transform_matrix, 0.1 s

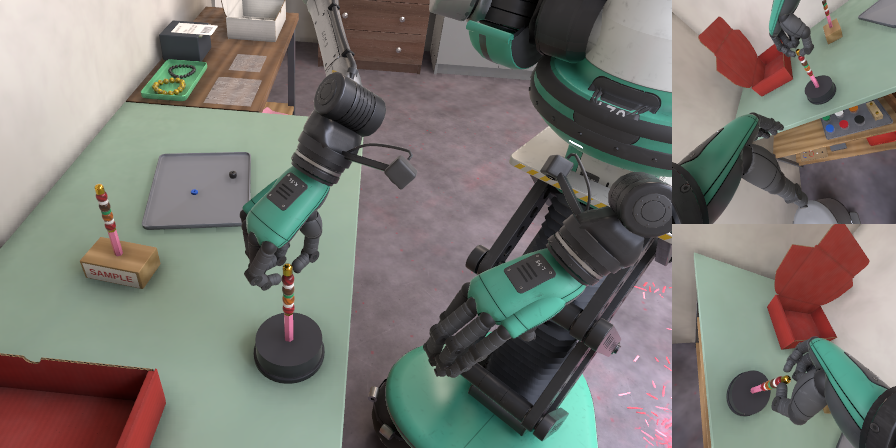R 546 -163 153, -1 -1 -100, 100 -4 -1, 9, tips 17 30 107, 18 63 108, 6 43 74, -10 41 65, -21 39 59. L 437 52 146, 1 -1 -100, -86 51 -1, 96, tips 15 12 123, 21 -106 124, 4 -106 125, -13 -107 122, -28 -104 102. Camera 829 191 617, -55 -54 -64, -72 69 5
right matrix: 0.042 0.999 -0.010 0.546 0.999 -0.042 -0.010 -0.163 -0.011 -0.010 -1.000 0.153; gripper: 0.009; thumb: 0.017 0.030 0.107; index: 0.018 0.063 0.108; middle: 0.006 0.043 0.074; ring: -0.010 0.041 0.065; little: -0.021 0.039 0.059
left matrix: -0.506 -0.862 0.006 0.437 -0.862 0.506 -0.008 0.052 0.004 -0.009 -1.000 0.146; gripper: 0.096; thumb: 0.015 0.012 0.123; index: 0.021 -0.106 0.124; middle: 0.004 -0.106 0.125; ring: -0.013 -0.107 0.122; little: -0.028 -0.104 0.102

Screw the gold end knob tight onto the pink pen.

right matrix: -0.373 0.928 -0.007 0.548 0.928 0.373 -0.002 -0.162 0.001 -0.007 -1.000 0.154; index: 0.017 0.063 0.108; middle: 0.006 0.044 0.074; ring: -0.010 0.040 0.066; little: -0.021 0.039 0.060
left matrix: -0.506 -0.862 0.006 0.437 -0.862 0.506 -0.008 0.052 0.004 -0.009 -1.000 0.147
